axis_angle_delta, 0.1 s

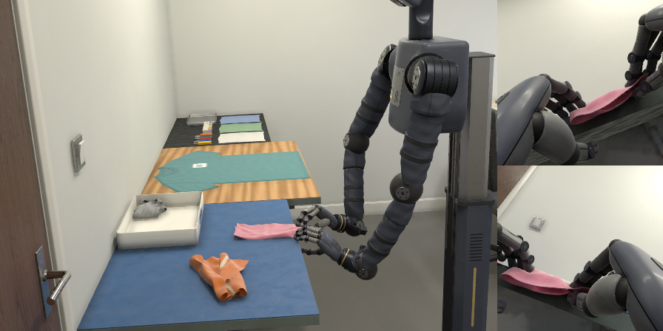R 417 -88 3, 86 43 -26, 29 0 96, 0, tips 15 36 125, 19 50 125, 5 51 127, -12 47 122, -28 49 109. L 426 4 -20, 88 -41 -22, -24 0 -97, 47, tips 15 -16 124, 21 -78 125, 4 -78 125, -12 -78 122, -28 -80 109. Base. Camera 556 1844 748, 2 -97 -26, -100 0 -6

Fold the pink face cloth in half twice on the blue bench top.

right position: 0.0 0.0 0.0; gripper: 0.0; thumb: 0.2 2.1 -0.8; index: 0.1 -1.1 -0.4; middle: 0.0 -0.8 -0.4; ring: 0.0 0.0 0.0; little: 0.0 0.0 0.0
left position: -0.2 0.0 0.8; rotation: -0.19 0.98 0.00 1.7; gripper: 4.4; thumb: 0.0 0.0 0.0; index: 0.0 0.0 0.0; middle: 0.0 0.6 -0.1; ring: 0.0 0.1 0.0; little: 0.0 0.0 0.0
base: 0.0 0.0 0.0
